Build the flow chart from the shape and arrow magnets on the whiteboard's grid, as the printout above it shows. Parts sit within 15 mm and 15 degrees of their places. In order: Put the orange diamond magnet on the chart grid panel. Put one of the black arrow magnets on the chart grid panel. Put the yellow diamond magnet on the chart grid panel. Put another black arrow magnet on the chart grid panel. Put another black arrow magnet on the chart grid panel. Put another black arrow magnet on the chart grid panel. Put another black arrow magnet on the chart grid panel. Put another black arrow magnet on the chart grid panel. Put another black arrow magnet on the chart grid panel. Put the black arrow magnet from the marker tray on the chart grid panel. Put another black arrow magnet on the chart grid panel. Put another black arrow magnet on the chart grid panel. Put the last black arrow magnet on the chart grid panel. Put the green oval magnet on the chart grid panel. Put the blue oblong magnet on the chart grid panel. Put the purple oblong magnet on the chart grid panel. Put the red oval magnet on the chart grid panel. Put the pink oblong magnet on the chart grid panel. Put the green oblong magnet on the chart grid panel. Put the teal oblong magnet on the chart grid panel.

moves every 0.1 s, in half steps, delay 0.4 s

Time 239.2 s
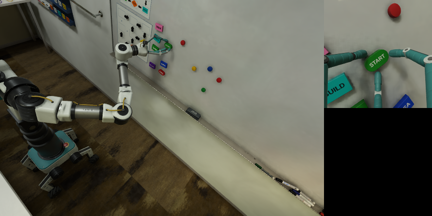C553 R537648480591498542524584452050t500469699i528516700m473516699e479683366

Rt500504501i495497500m504497501
Rt500510501i490494500m509494501
R500498502500500500500t500511500i489494500m509494500
Rt500503499i494497498m505496498
Rt500506497i492495496m511492495
Rt500510496i489493495m516488494
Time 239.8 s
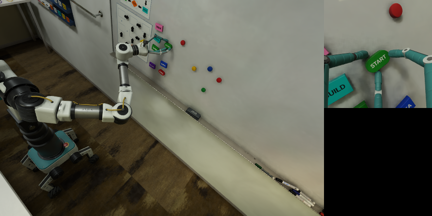C553 R537647481590498543524584452047t500471699i526515700m475516699e479683367

R495498497m515489495
R488498490t500513497i492496498m517487495
R480498479i496498499m516487494
R470496467
R470494469t500508499i503502502m506486497
